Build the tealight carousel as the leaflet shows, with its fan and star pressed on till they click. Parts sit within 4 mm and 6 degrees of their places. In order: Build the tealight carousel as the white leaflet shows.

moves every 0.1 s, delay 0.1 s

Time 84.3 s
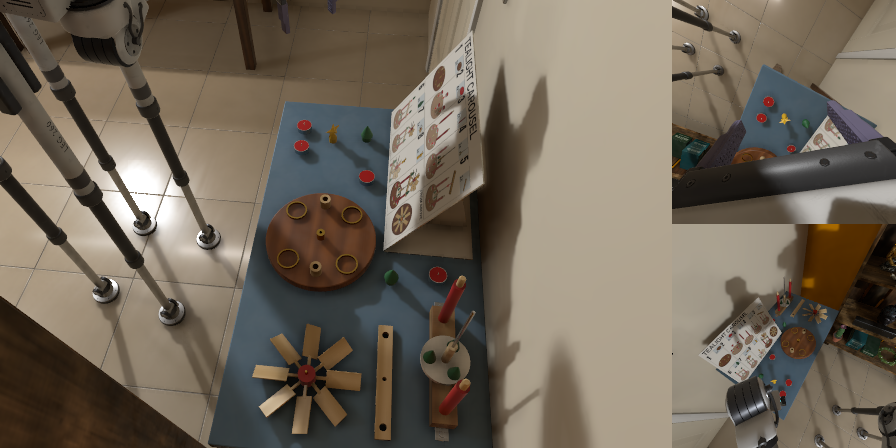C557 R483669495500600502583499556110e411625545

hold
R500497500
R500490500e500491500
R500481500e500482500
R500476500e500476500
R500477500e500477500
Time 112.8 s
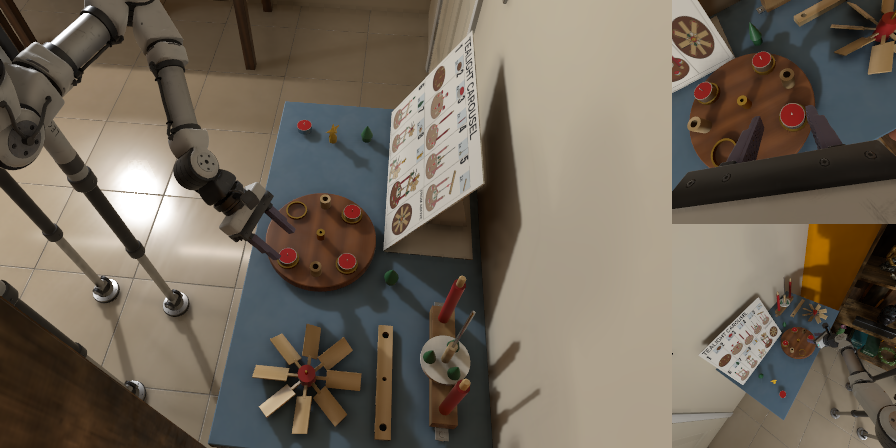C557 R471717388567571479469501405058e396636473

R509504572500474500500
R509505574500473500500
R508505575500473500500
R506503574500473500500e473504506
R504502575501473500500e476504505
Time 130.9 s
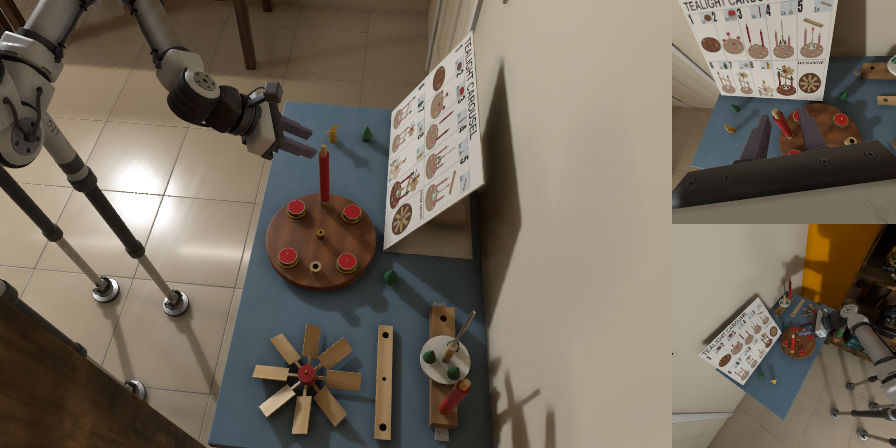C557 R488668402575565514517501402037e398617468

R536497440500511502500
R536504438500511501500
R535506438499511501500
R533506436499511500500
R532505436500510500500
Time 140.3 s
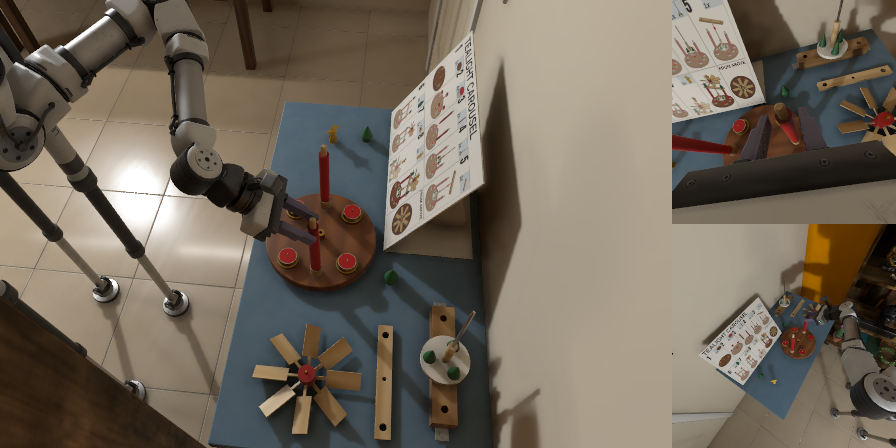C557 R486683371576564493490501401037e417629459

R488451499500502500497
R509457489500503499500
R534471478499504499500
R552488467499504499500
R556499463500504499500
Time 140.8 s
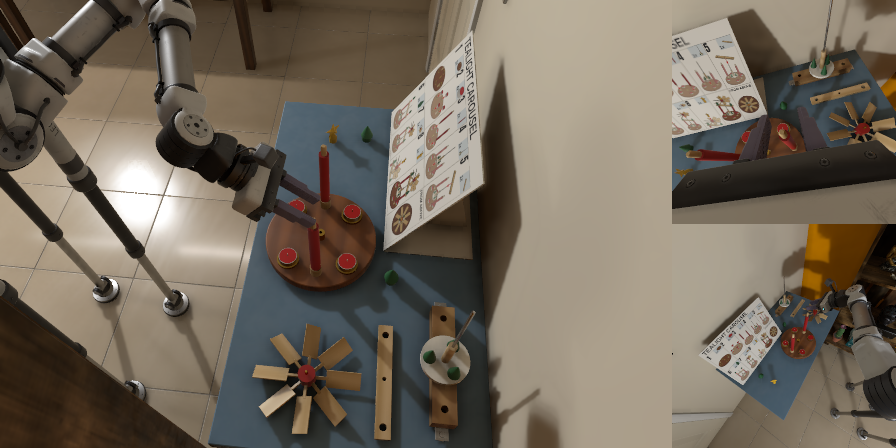C557 R495667363576564489485501401034e420619454

R555504460500504499500
R554503458500504499500
R553502456500503499500
R552499455500504500500e533506451
R551497455500504500500e529504450
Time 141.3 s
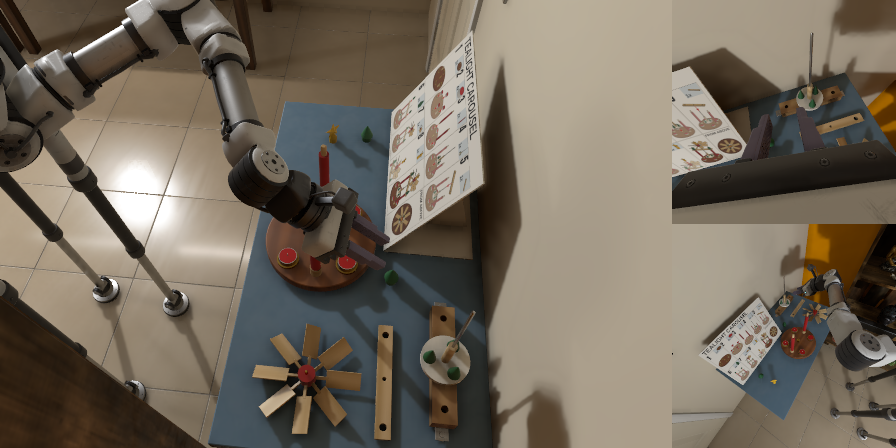C557 R522668343575564484479501402034e439623433

R550494456500504500500
R547495460500504500500
R542497467500503501500
R532501478500502500500
R521504487500502500500
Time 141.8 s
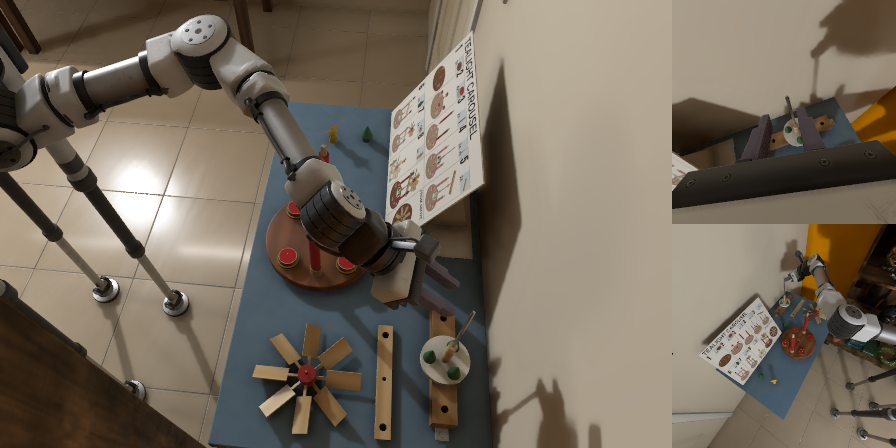C557 R544666324574565480473501404034e449627410

R511505495
hold
hold
hold
R504507499
R508514498500500499500
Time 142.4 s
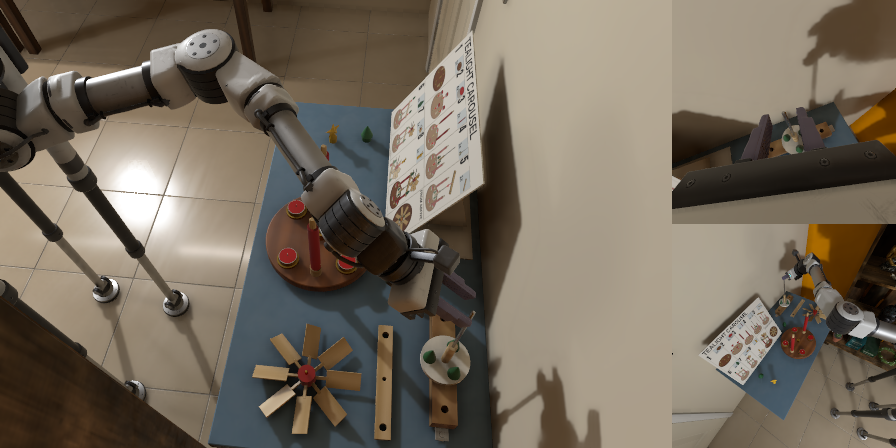C557 R547667323574565479472501404034e450629407

R510520497
R509519497
R508517497
R506513498e502504493
R504508499
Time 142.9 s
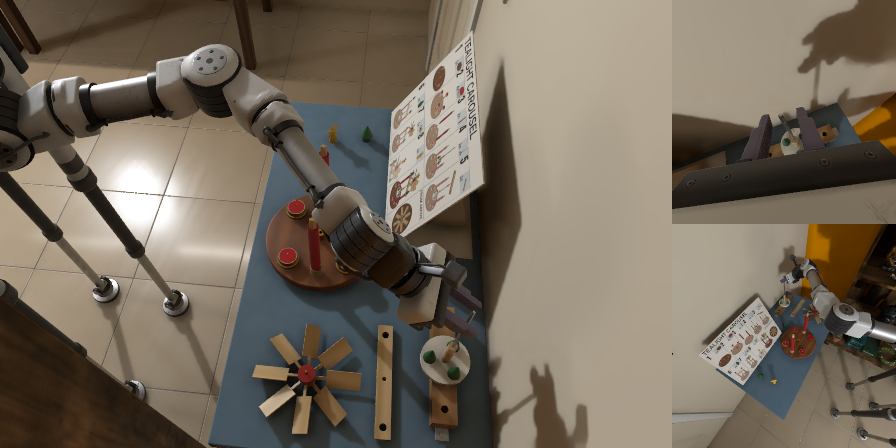C557 R551675322574564479472501404034e451634404

hold
hold
R500500500500500500466
hold
hold
hold
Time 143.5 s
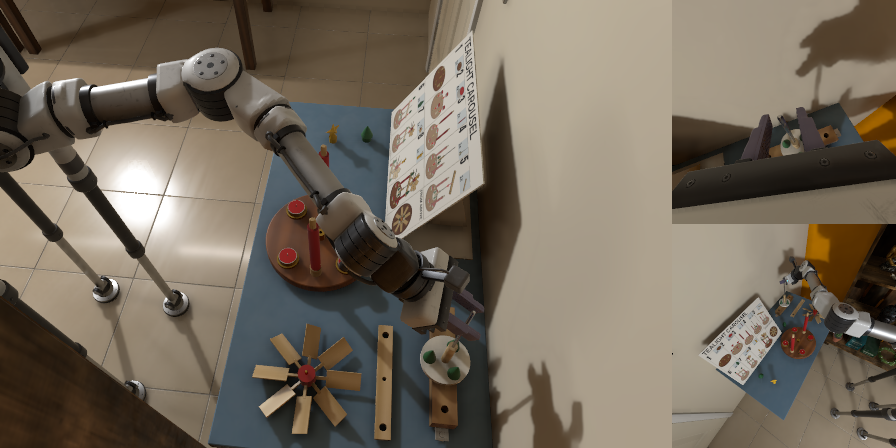C557 R551677322574564479472501404016e451634403

hold
hold
hold
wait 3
R500493500
R500485500
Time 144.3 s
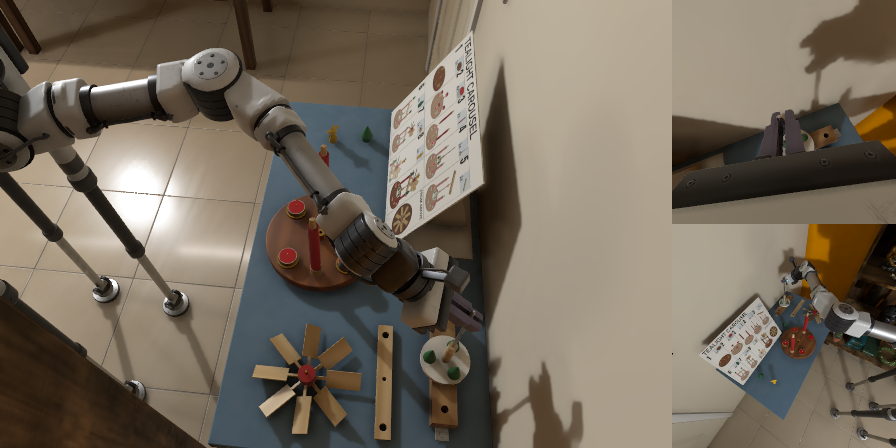C557 R551676322574564479472501404005e451633403

R500477500
R498476502500499500500
R491478511500497500500
R483482524500494500500
R474488541500492499500e487483540
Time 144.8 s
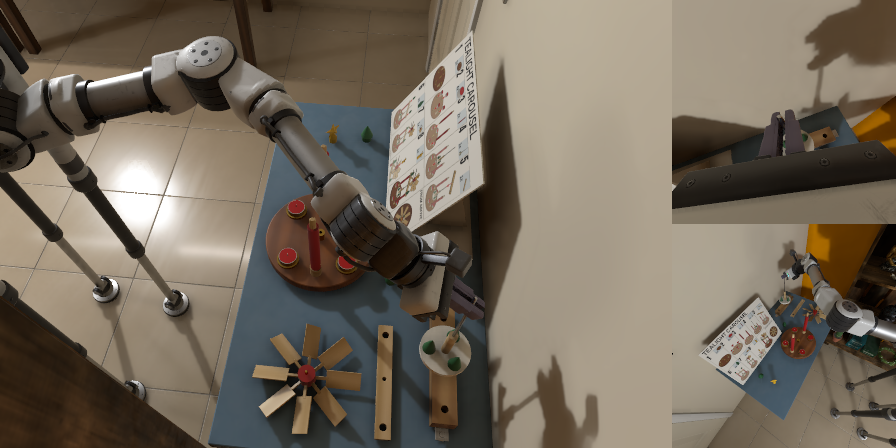C557 R548666326575564482476501403005e449628408

R467493552500491499500e481483551
R463498559500492500500e476485556
R462500560500492501500
R462500561500492500500
R461500560500492500500
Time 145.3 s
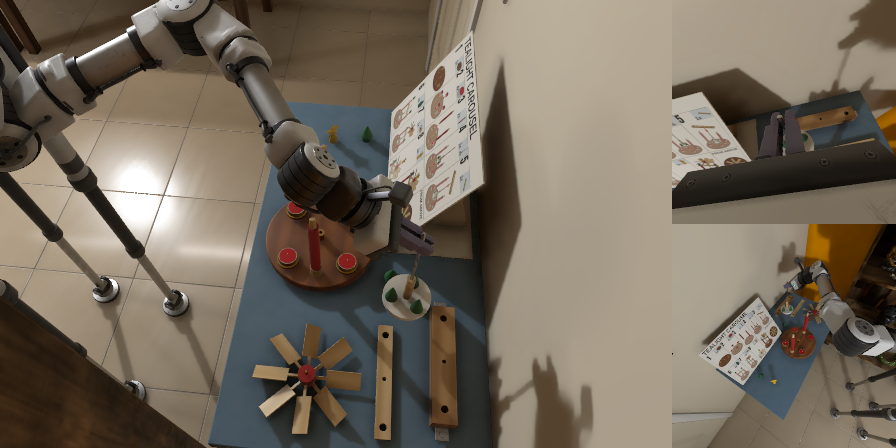C557 R528664357577563494491501400005e438621434

R459500559500493500500e462490547
R457499557501494500500
R453499554501494500500
R451499550500494501500
R452501543500494501500
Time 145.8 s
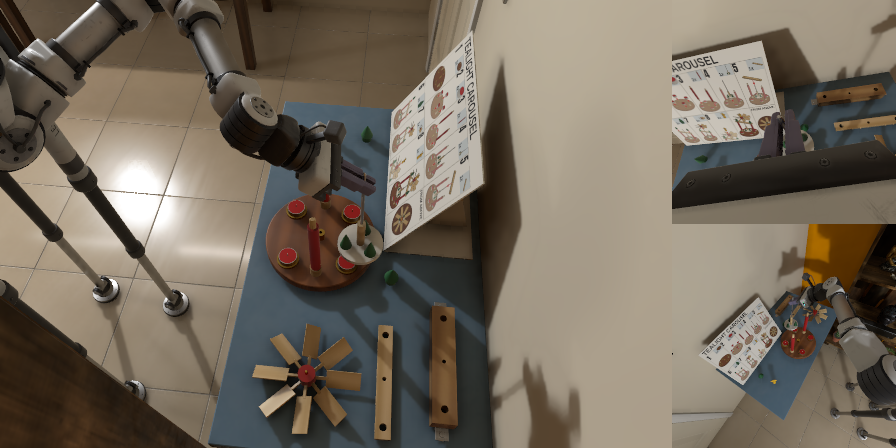C557 R508664381577564501501502400005e416617457

R457502535500495500500e458495527
R467506523500496500500
R479508514500497500500
R490507506
R497503502500499500500
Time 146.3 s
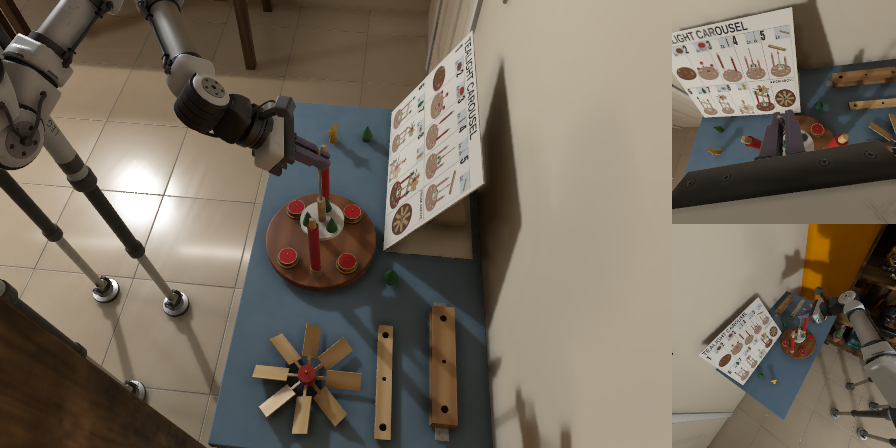C557 R493666392577564506507502400005e403617465

hold
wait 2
R499501498
R499503497
hold
hold
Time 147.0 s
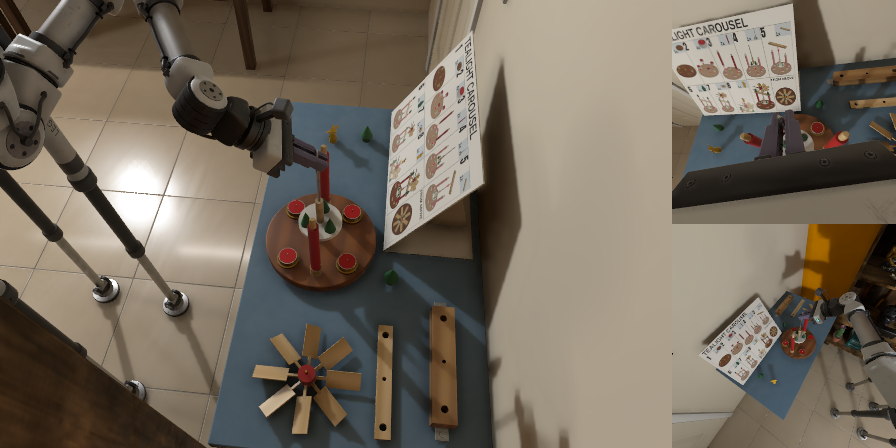C557 R493667391577564507507502400005e404617465

R499500500
hold
hold
R500501500
R499502501
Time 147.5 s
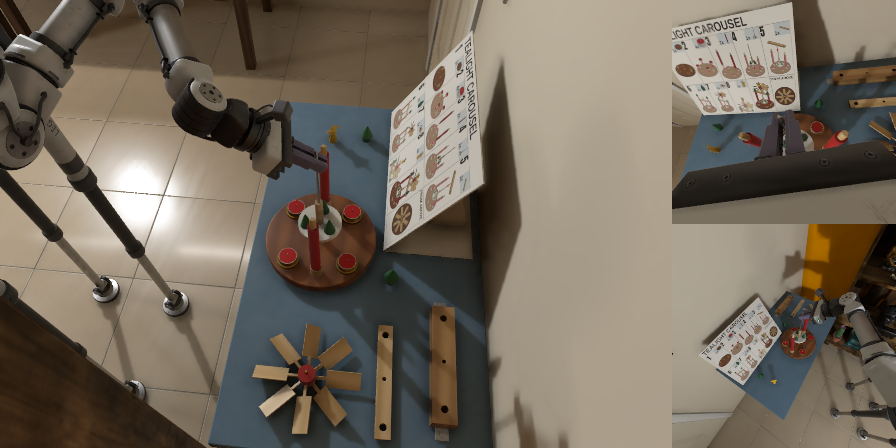C557 R493667391577564507507502400005e404617465

R499504501
R500505500
R500506499
R500507500
R499508500
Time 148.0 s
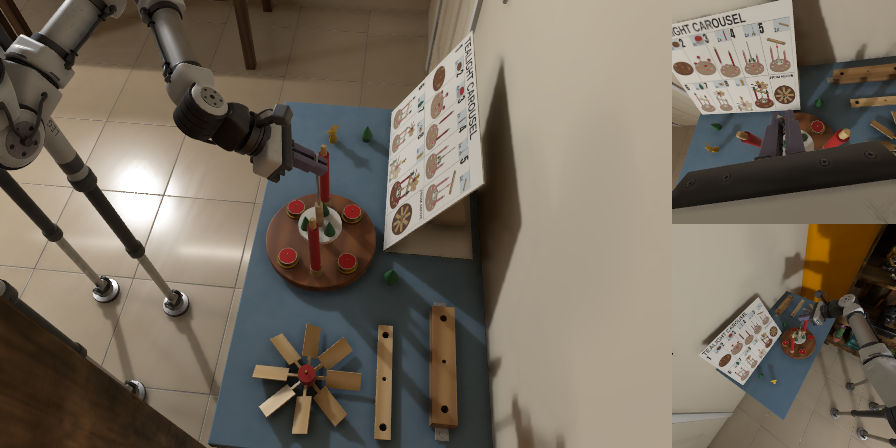C557 R493670391577564507507502400005e404619465

R500509500
R500508500
R500506500
hold
hold
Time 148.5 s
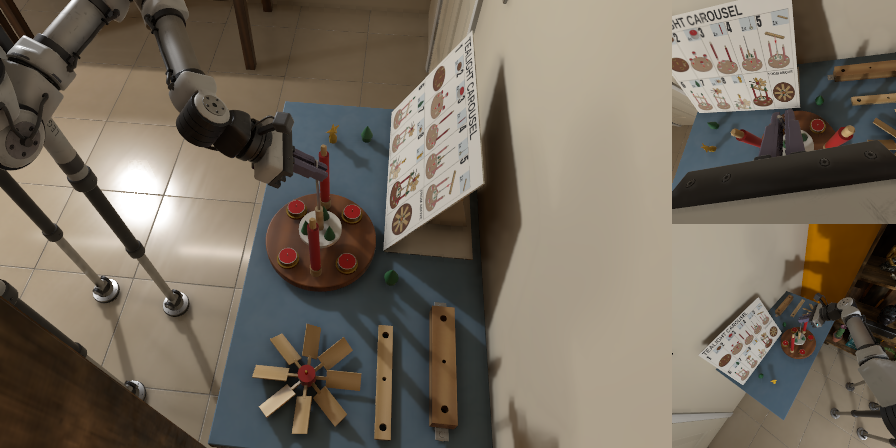C557 R492673391577563507507502400005e405621465

hold
R500501500500500500517
hold
hold
hold
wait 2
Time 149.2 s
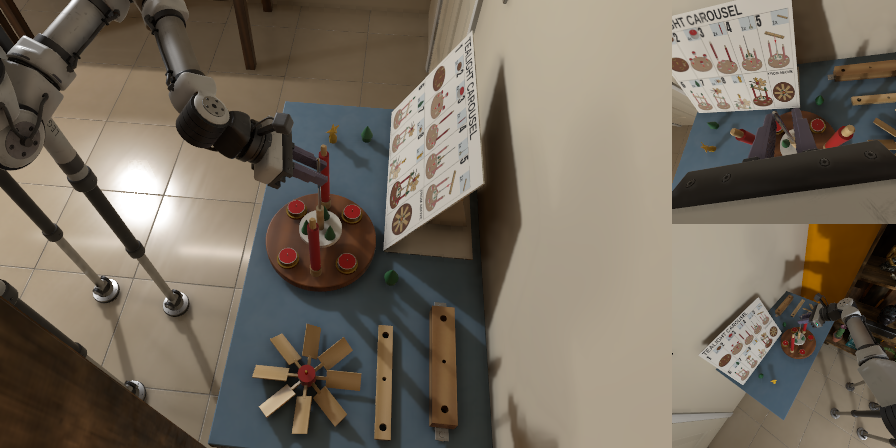C557 R493673391577563507507502400022e405621465

hold
hold
R496492500
R491483500500499501500
R485475500500496501500
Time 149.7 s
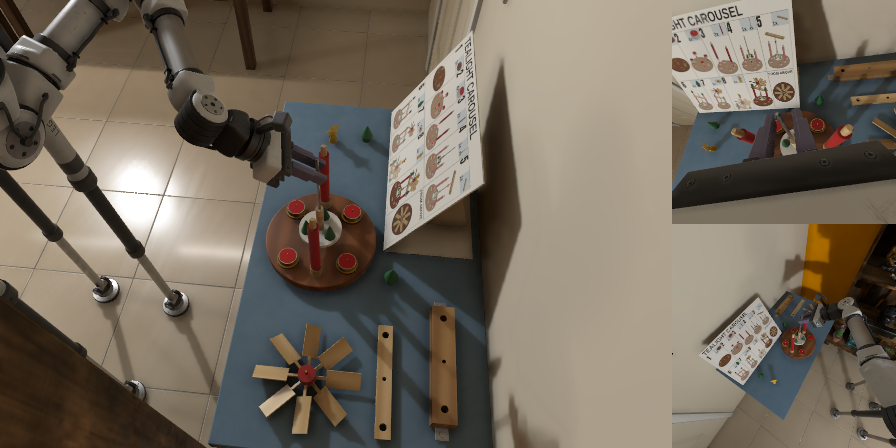C557 R491670391577564507508502400022e404619465

R481475500500491502500
R476481498499482505500e516491488
R472489496498474508528e531494479
R470498494496469510500e538492470
R471504492496467509500e538487466
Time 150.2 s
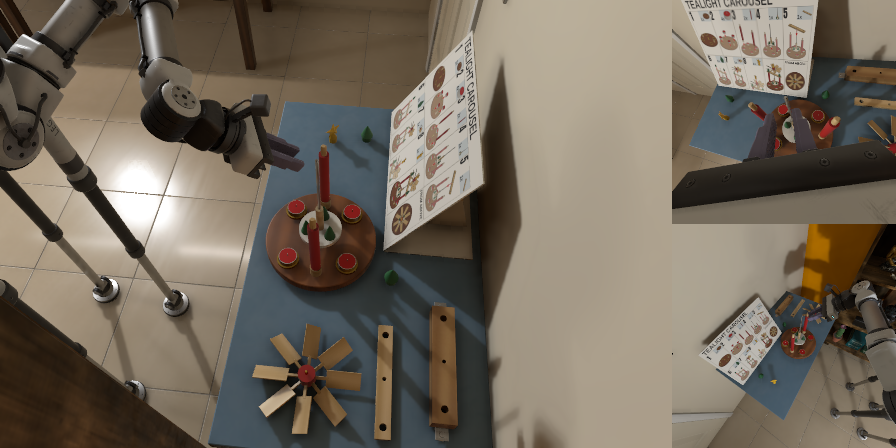C557 R479662390564571528539501408022e412613458

R474507491496466508500e537491464
R478509489496466506500e536496464
R482510488496465505500e533499465
R484510487496466504500e524486463
R487511487497466502500e520487465
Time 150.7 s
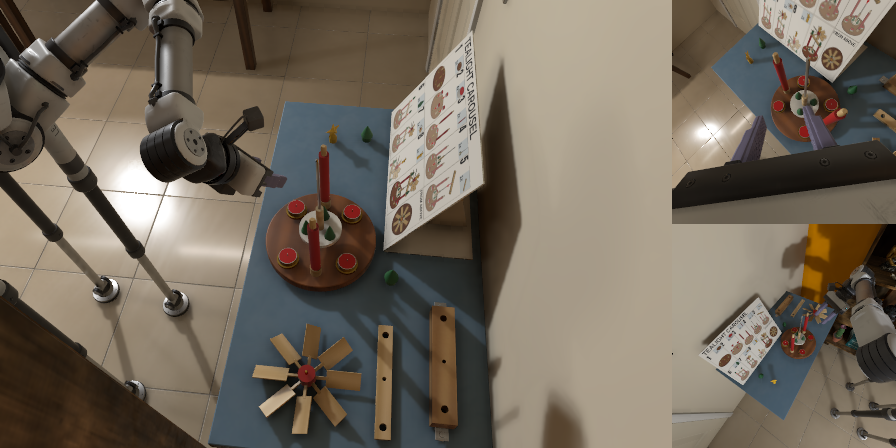C557 R468667384532579552584502445050e428609441

R490510486497466501500e520496469
R493511485497465501500e521508474
R496511484498465501500e517501472
R498512484499466500500e512495473
R500510483499466499500e511498476
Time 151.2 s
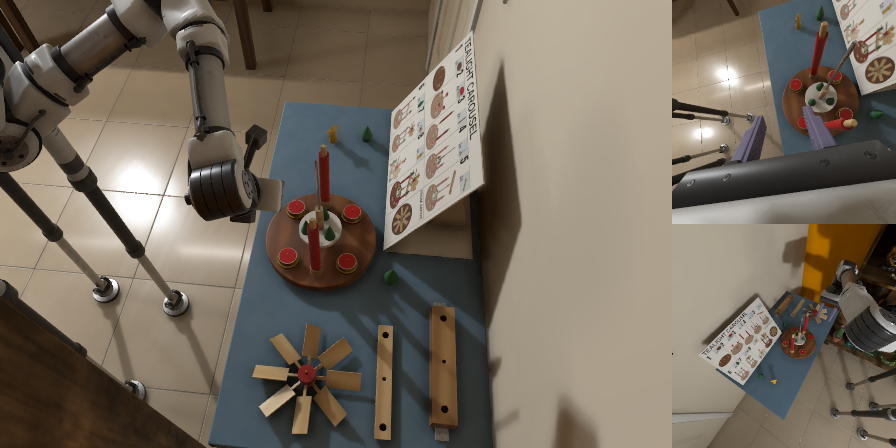C557 R465672377498581558600502502050e437607426

R501511482499466500500e513508480
R504512481499466500500e514514482
R506512481500466500500e513515483
R508512481500466500500e511515486
R509512480500466500500e510516487
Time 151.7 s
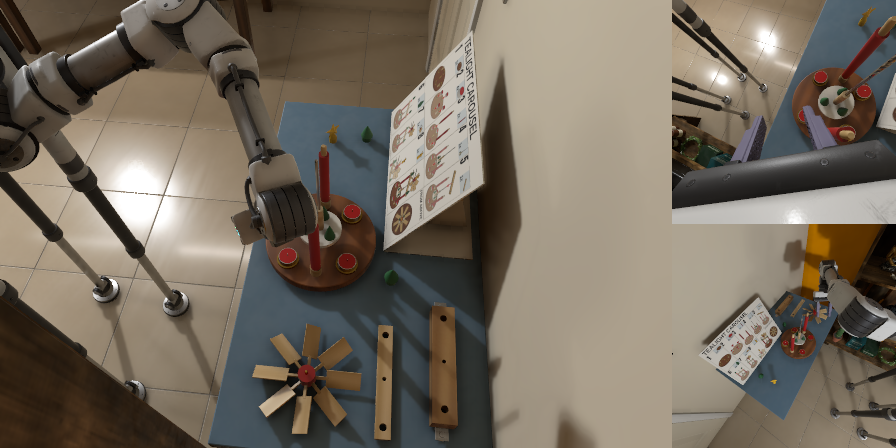C557 R467678366463581545578501562050e443613416

R512513479500466499500e509516489
R514514478500466499500e508516490
R516514478500466499500e507516492
R517515478500466500500e506516493
R519515477499466499500e506516494
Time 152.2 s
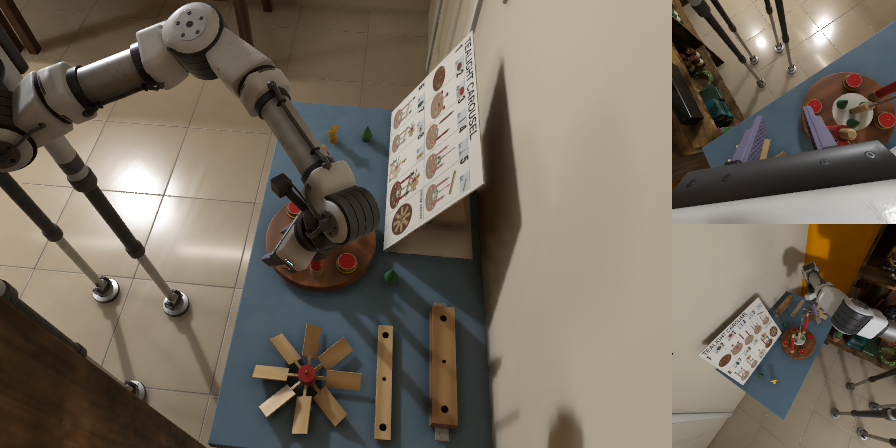C557 R474684356446582520535500594050e447621411

R522516476499466499500e505516495
R524517476500466498500e504515496
R526518476500466498500e503518499
R527519476500466497500
R530520476501466497500
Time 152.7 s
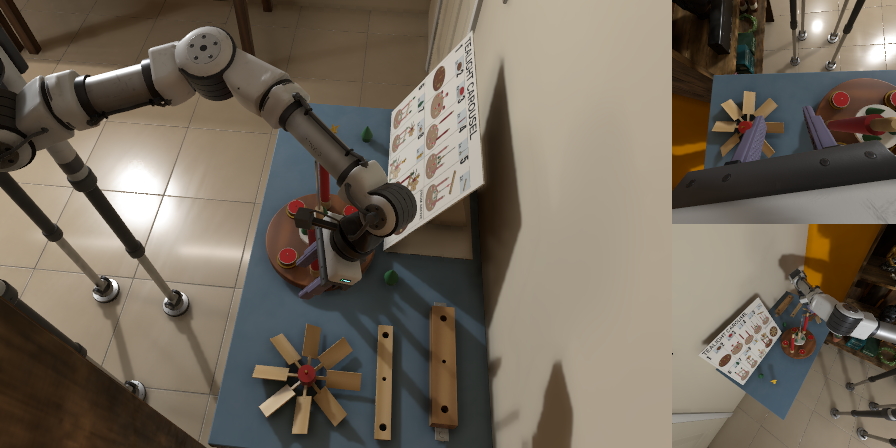C557 R488694343447584484471500596050e450630409

R531520476501466497500
R533522477502466496500
R535524478503466495500e501506495
R536525478504466495500e502505491
R536527478505466495500e503505487
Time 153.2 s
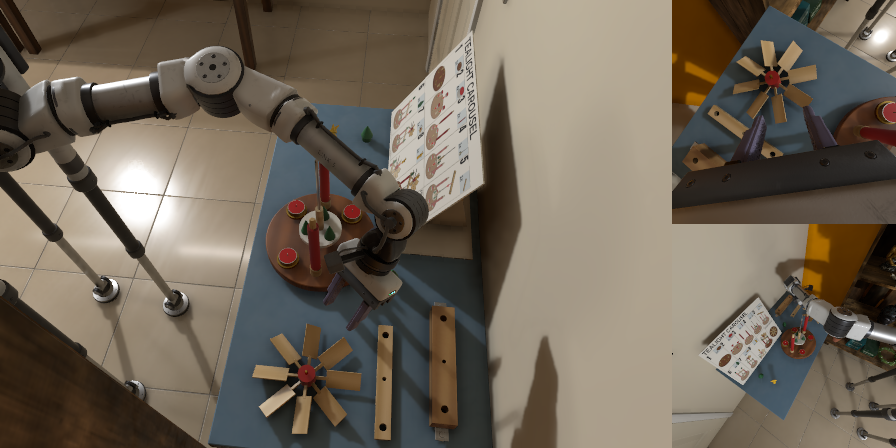C557 R505705332469588463423499563050e451636405

R536529479506467495500e504508483
R535530480507468495500e504506478
R531528484507470496500
R524525488507474497500
R515518493506480498500
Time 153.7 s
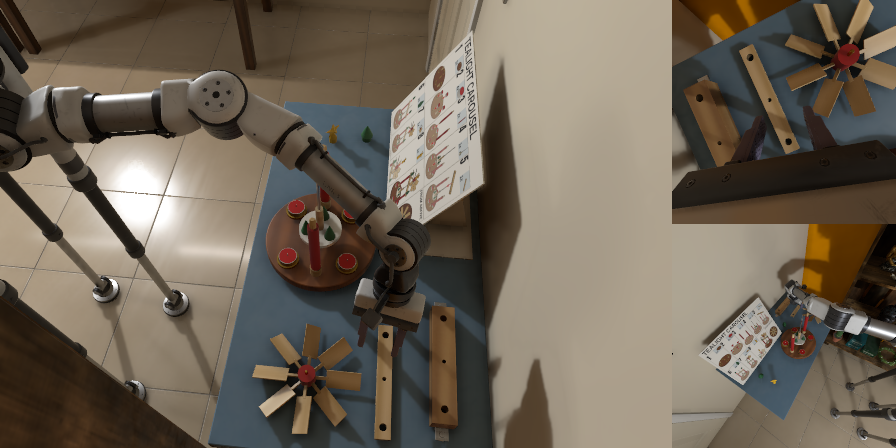C557 R519718325492593464402499521050e452639395

R508511496504487498500
R503505498502493499500
hold
hold
hold
